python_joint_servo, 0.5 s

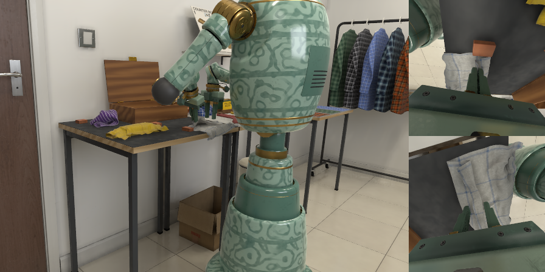R joints 42 20 -62 108 89 -129 25, 370 -55 852, 1 5 -100, -100 -1 -1, 32. L joints 32 34 -57 120 72 -95 3, 360 67 852, 13 -38 -92, 99 2 14, 2. Torso joints 359. Base. Camera -597 1108 1094, 64 -74 -22, -75 -66 4
right.servo_j([0.736, 0.342, -1.089, 1.888, 1.554, -2.250, 0.434])
right.gripper.move(0.032)
left.servo_j([0.563, 0.592, -0.997, 2.093, 1.258, -1.650, 0.047])
left.gripper.move(0.002)
torso.move(0.359)
base.move(0.000, 0.000, 0.000)

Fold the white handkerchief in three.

right.servo_j([0.676, 0.352, -1.094, 1.872, 1.426, -2.217, 0.374])
left.servo_j([0.564, 0.593, -0.996, 2.096, 1.259, -1.652, 0.050])
left.gripper.move(0.003)
